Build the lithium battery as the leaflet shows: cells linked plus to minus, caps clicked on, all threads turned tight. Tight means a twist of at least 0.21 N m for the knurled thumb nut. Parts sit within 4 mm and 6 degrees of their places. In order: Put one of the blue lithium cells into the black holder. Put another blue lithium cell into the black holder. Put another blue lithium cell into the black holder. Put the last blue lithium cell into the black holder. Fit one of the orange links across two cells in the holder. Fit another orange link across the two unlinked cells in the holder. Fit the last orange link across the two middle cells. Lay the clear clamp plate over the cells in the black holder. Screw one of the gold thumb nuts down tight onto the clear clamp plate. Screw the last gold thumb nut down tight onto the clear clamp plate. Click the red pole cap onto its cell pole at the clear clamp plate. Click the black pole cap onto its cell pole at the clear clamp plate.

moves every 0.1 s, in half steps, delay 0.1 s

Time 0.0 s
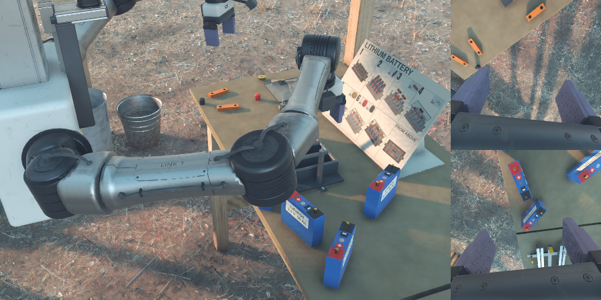C536 R541660493503600507593495537094e506631417 L487653601506600495455498411094e409627628

hold
B500496496
B500486486
B500472473
B501458460
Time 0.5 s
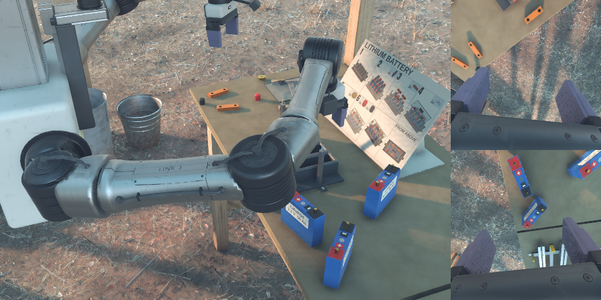C536 R542660486503600507594495534094e506631413 L491653596506600495453498412094e411627625

B502447451
B504440444
B507438441
B509440443
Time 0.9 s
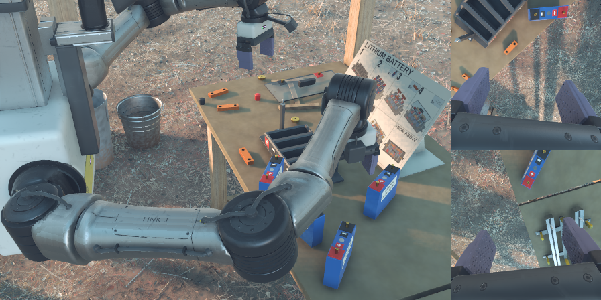C536 R548660441504600506598495520094e502631377 L514653557505600493440498420094e438627601

B511446448
B511455455
B509467466
B506480480
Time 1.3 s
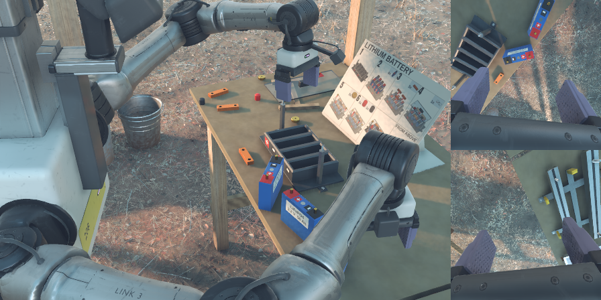C536 R551659393505600506600495504094e494631333 L536653513504600493428498430094e471626565

B503493493
hold
hold
hold
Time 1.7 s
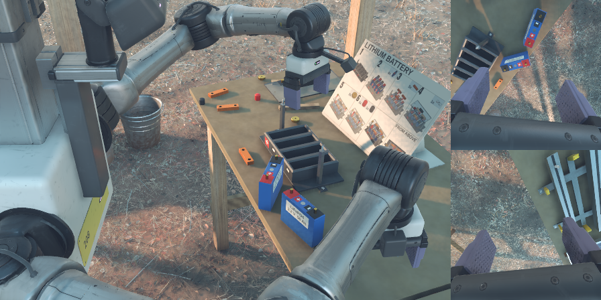C536 R551660391505600506600495503094e493631330 L538653511504600493427498431094e473626562

hold
hold
hold
hold
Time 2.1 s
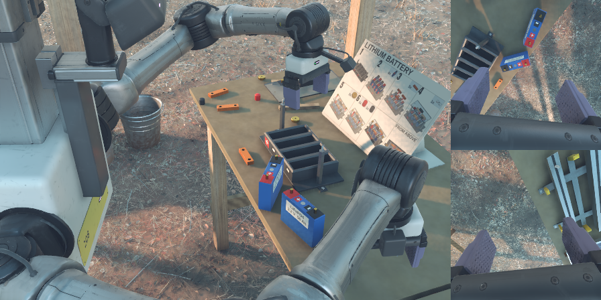C536 R551659391505600506600495503094e493631331 L538653511504600493427498431094e473627563

L499514493492504491462
L498530486480508481500
L493552480470512473500
L491566475463516468500
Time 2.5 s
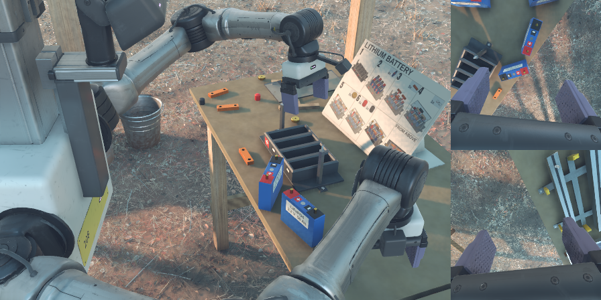C536 R551660391505600506600495503094e493631331 L537659508515597480424498435094e468632567

L490578474463516468500
L491586478466514471500
L492592483473510479500
L495598488478508485500
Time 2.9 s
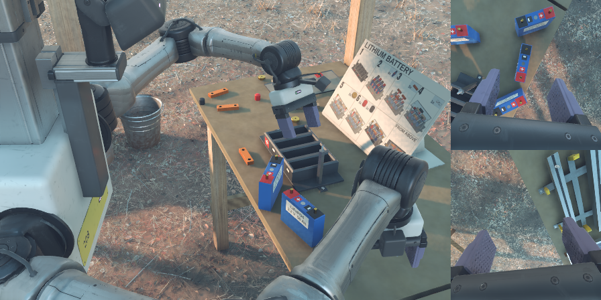C536 R551660391505600506600495503094e493631331 L535675504529586458418500443063e460641574

L498602491486504491500e484532509
L499606496493502495500e494528503
L499604499e503530497
L500598500e509526495
